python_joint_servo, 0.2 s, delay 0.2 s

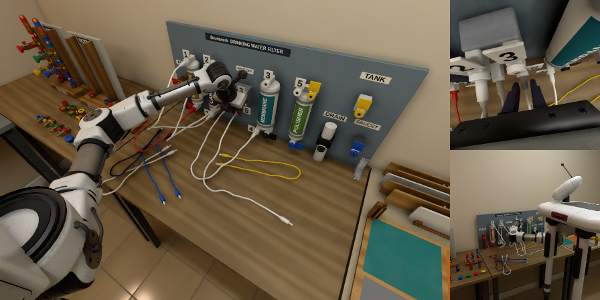R joints -50 84 79 89 -67 -79 -39, 901 63 160, 47 0 -88, 2 -100 1, 22. Torso joints 663. Base. Camera 294 -296 684, 57 39 -72, 54 -84 -4
arm.servo_j([-0.877, 1.472, 1.381, 1.561, -1.169, -1.371, -0.684])
arm.gripper.move(0.022)
torso.move(0.663)
base.move(0.000, 0.000, 0.000)

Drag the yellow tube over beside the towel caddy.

arm.servo_j([-0.882, 1.490, 1.358, 1.597, -1.184, -1.406, -0.708])
arm.gripper.move(0.019)
